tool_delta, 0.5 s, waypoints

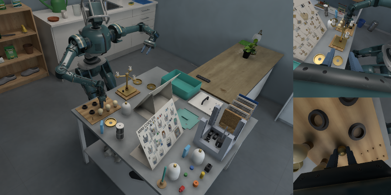R -292 1166 1286, -2 100 1, -47 -1 88, 25. L 49 884 1743, -45 57 -69, -84 -1 54, 45. Base. Camera 1193, 5 63 77, 100 -8 0

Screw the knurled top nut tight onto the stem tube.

R458518407500500440475 L500500500 B500500500
